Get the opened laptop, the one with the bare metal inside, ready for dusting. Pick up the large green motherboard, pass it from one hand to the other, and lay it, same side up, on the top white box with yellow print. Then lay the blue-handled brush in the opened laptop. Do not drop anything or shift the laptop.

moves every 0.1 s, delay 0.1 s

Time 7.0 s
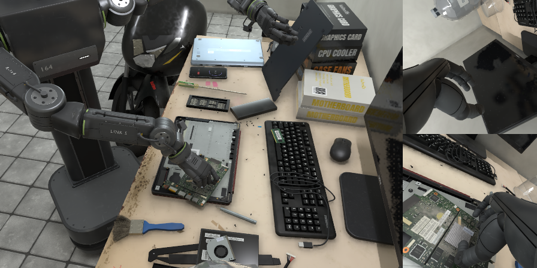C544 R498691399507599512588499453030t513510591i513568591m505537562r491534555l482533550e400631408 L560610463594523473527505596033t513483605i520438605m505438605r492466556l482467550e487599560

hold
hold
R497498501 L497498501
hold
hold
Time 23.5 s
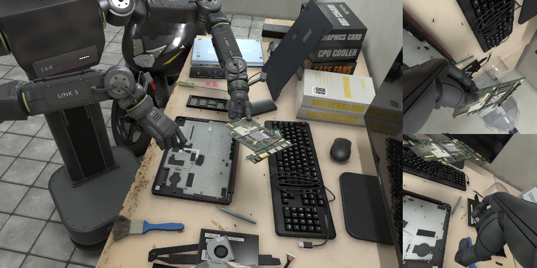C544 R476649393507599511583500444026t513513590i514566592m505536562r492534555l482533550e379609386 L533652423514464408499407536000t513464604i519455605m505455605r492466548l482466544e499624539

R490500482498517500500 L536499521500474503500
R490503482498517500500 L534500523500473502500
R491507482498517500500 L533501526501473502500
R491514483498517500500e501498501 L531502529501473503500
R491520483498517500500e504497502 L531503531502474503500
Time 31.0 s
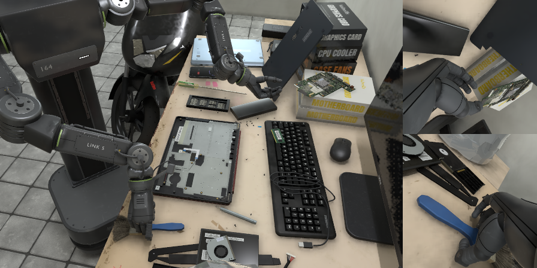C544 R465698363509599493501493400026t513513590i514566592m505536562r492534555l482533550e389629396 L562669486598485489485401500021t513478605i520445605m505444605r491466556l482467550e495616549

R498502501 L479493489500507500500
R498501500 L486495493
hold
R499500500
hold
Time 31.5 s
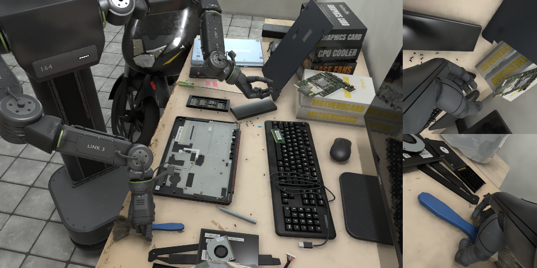C544 R464699363509599493501493400026t513513590i514566592m505536562r492534555l482533550e389630396 L554666481597485480485401502021t513478605i520445605m505444605r491466556l482467550e494614551

hold
hold
Rt501504500i500495500
hold
Ri500495500
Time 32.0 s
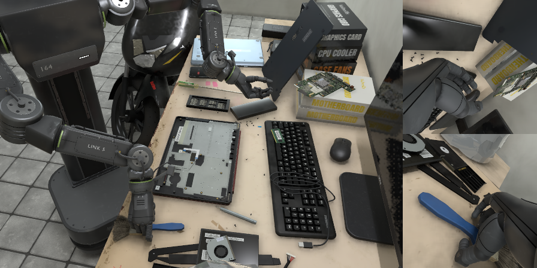C544 R465699363509599493501493400025t513514590i514565592m505536562r492534555l482533550e389630396 L554666481597485480485401502021t513478605i520445605m505444605r491466556l482467550e494614551

Rt500502500i500495500
Ri501495500
Rt500502500i501495500
Rt501503500i501495500
Rt500504500i500495500
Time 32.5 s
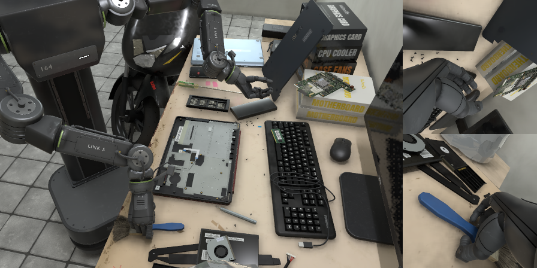C544 R465699363509599493501493400016t514518590i515557592m505536562r492534555l482533550e389630396 L554666481597485480485401502021t513478605i520445605m505444605r491466556l482467550e494614551

Rt500504500i500495500
Rt500504500i500495500
Rt501504500i501495500
Rt501500500i500499500
Rt500504498i501495497m500500499r500500499l500500499
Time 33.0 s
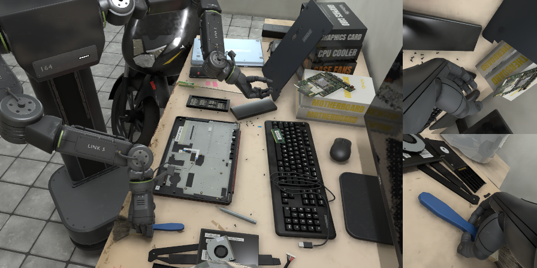C544 R465699363509599493501493400008t514523591i515551592m505536562r492534555l482533550e389630396 L554666481597485480485401502021t513478605i520445605m505444605r491466556l482467550e494614551

Rt501509496i502491494m500500497r500500497l500500498
Rt501512494i503488492l501500498
Rt501511495i502488493m500500497l501500498
Rt501513494i502486492m500500497r500500498l501501498
Rr500500498
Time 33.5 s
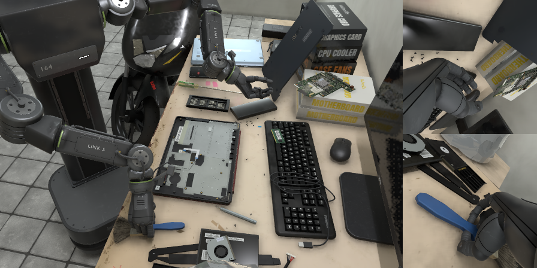C544 R465699363509599493501493400007t515524590i517550592m505536559r492534553l482533548e389630396 L554666481597485480485401502021t513478605i520445605m505444605r491466556l482467550e494614551

Rm500500497r500500498l500500498
hold
Ri503486492m500500497r500500498l500500498
hold
hold
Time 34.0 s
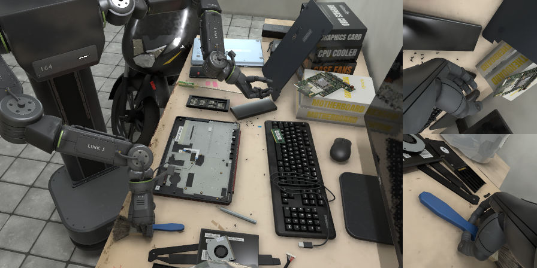C544 R465699363509599493501493400007t514524591i515550592m505536555r492534550l482533545e389630396 L554666481597485480485401502021t513478605i520445605m505444605r491466556l482467550e494614551

R499489500m500501499r500501498l500501498
R499477502e498485494
R503463507500496499500e496476490
R507458514500491500500
R513465522500484500500t500513494r499501499
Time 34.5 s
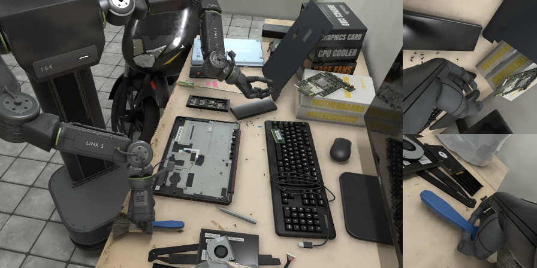C544 R465694364509599493502492400007t515524591i515550592m505537553r492535548l482535543e388627395 L554666481597485480485401502021t513478605i520445605m505444605r491466556l482467550e494614551

R517478528500479500500
R520490532500476499500
R521496534500474499500
R522498535500474499500e505497503
R522499535500473499500e504497503
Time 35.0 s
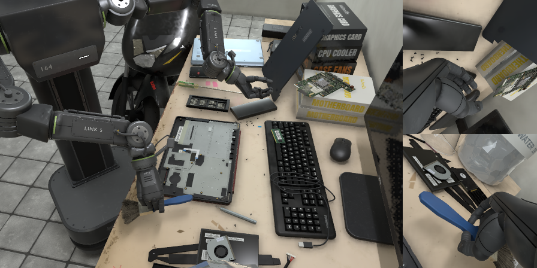C544 R472686375511599495531492405007t514524591i515550592m505537553r491536547l482535543e387621393 L554666481597485480485401502021t513478605i520445605m505444605r491466556l482467550e494614551

R522499536500474499500e508498505
R522499536500474499500e506500505
R522499536500474499500e507501506
R522499535500474499500
R522499535500474499500e507509508
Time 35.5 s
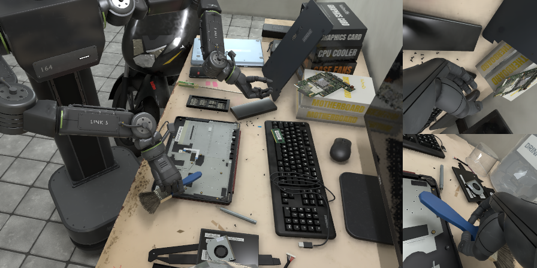C544 R482686389513599499562492422007t514524591i515550592m505537553r491536547l482535543e390621395 L554666481597485480485401502021t513478605i520445605m505444605r491466556l482467550e494614551

R522499535500474499500e506517509
R522499535500474499500e507523511
R522499535500474498500e506526512
R522499535500474498500e508527515
R522500535500474498500e511521517
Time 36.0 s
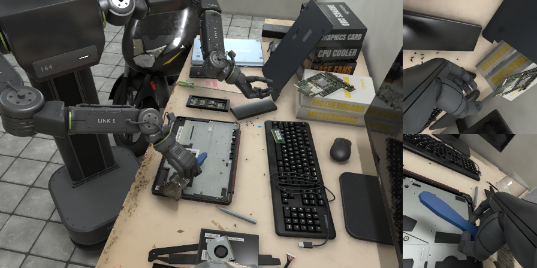C544 R490685402513599503583491445007t514524591i515550592m505537553r491536547l482535543e392626398 L554666481597485480485401502021t513478605i520445605m505444605r491466556l482467550e494614551

R521500534500475498500
R520501532500476498500
R517508528500479499500
R514516522500483499500
R509521514500489499500
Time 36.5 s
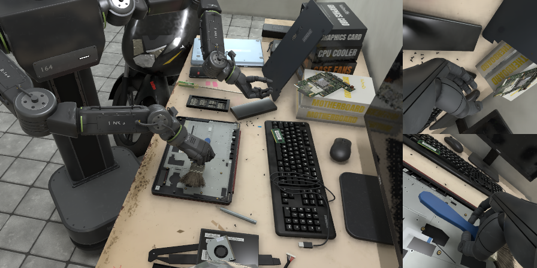C544 R498686415512599508596490475007t514524591i515550592m505537553r491536547l482535543e397632404 L554666481597485480485401502021t513478605i520445605m505444605r491466556l482467550e494614551

R505522508e506519518
R501518504e503517514
R499513502
R498508501
R498505501
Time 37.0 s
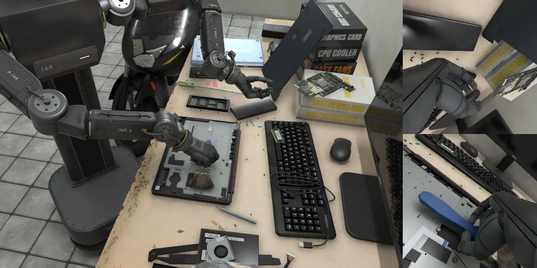C544 R501694419512599509598490484007t514524591i515550592m505537553r491536547l482535543e399638411 L554666481597485480485401502021t513478605i520445605m505444605r491466556l482467550e494614551

hold
hold
hold
R499499500
hold
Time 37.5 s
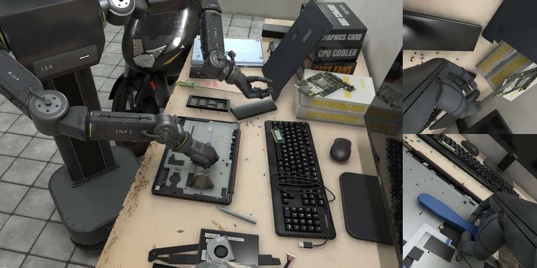C544 R501696419512599509598489484007t514524591i515550592m505537553r491536547l482535543e399638411 L554666481597485480485401502021t513478605i520445605m505444605r491466556l482467550e494614551

hold
Rt501510495i502489494
Rt500503498i500496498
Rt500499500i500501500
Rt500498500
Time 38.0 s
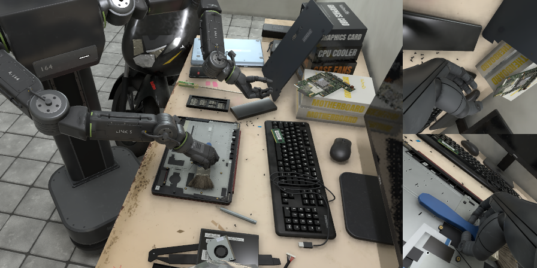C544 R501696419512599509598489484007t514524591i515550592m505537553r491536547l482535543e399638411 L554666481597485480485401502021t513478605i520445605m505444605r491466556l482467550e494614551

Rt500497500i500502500
Rt500497500i500502500
Rt499494500i499507499m500500501r500499501l500500501
Rt499496500i499507499m500499505l501498502
Rt500499499m500500505r500499505l500498504
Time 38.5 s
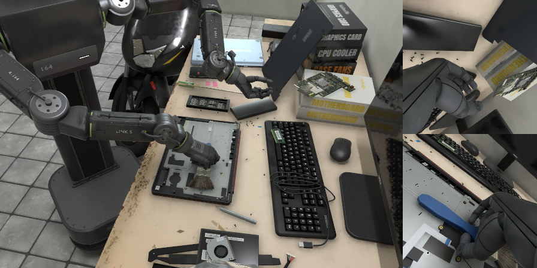C544 R501696419512599509598489484013t514520591i515554592m505537553r491536547l482535543e399638411 L554666481597485480485401502021t513478605i520445605m505444605r491466556l482467550e494614551

Rm500500505r500499504l500499503
R498497500m500500505l500500502
R498489500t500501500r500498503l501500501
R497478500r500499503l501500501
R494463498l500500501
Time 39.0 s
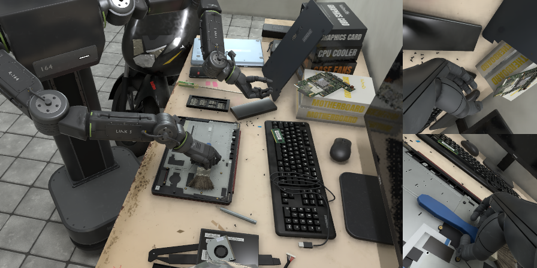C544 R501695419512599509598489484017t514519590i514560592m505536561r491534552l482533547e399638411 L554666481597485480485401502021t513478605i520445605m505444605r491466556l482467550e494614551

R489452496l500500501
R478446489r500501501l500500501
R467447484l500500501e472476461
R459452480r500501501l500500501e464477459
R456459479r500500501l500500501e461479462
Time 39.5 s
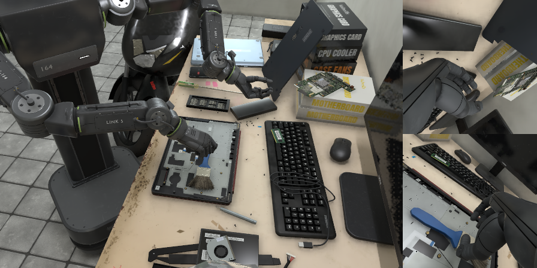C544 R496678416513599509598489484016t514519590i514560592m505536562r492534555l482533548e394631401 L554666481597485480485401502021t513478605i520445605m505444605r491466556l482467550e494614551

R459466480
R464472483l501500501
R472478487
R479484490
R486490494
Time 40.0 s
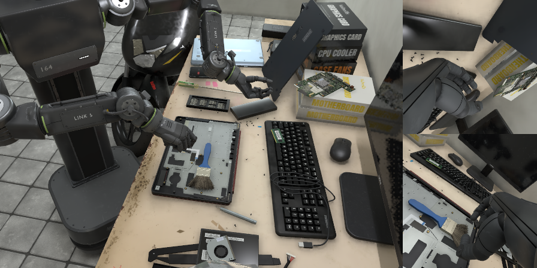C544 R482665408513599509598489484016t514519590i514560592m505536562r492534556l482533550e380625388 L554666481597485480485401502021t513478605i520445605m505444605r491466556l482467550e494614551

hold
hold
hold
R499499500
hold
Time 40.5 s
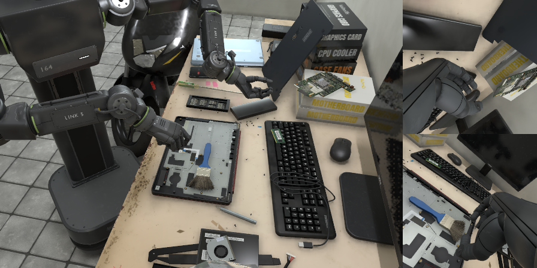C544 R479663407512599509598489484016t514519590i514560592m505536562r492534556l482533550e377623387 L554666481597485480485401502021t513478605i520445605m505444605r491466556l482467550e494614551

hold
hold
hold
hold
hold
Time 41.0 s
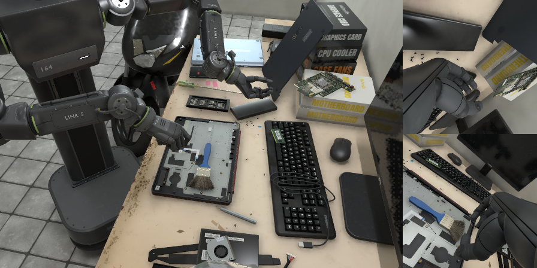C544 R479663407512599509598489484016t514519590i514560592m505536562r492534556l482533550e377623387 L554666481597485480485401502021t513478605i520445605m505444605r491466556l482467550e494614551

hold
hold
hold
hold
hold
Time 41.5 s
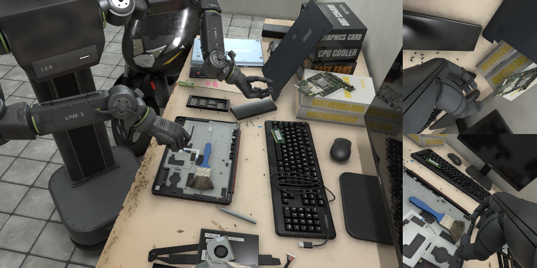C544 R479663407512599509598489484016t514519590i514560592m505536562r492534556l482533550e377623387 L554666481597485480485401502021t513478605i520445605m505444605r491466556l482467550e494614551

hold
hold
hold
hold
hold
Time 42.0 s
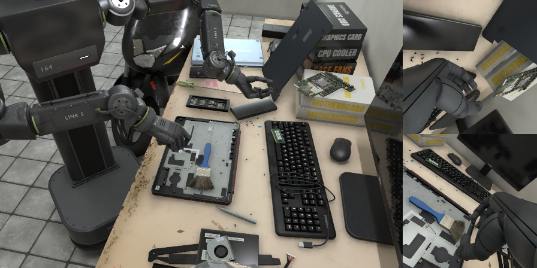C544 R479663407512599509598489484016t514519590i514560592m505536562r492534556l482533550e377623387 L554666481597485480485401502021t513478605i520445605m505444605r491466556l482467550e494614551

done
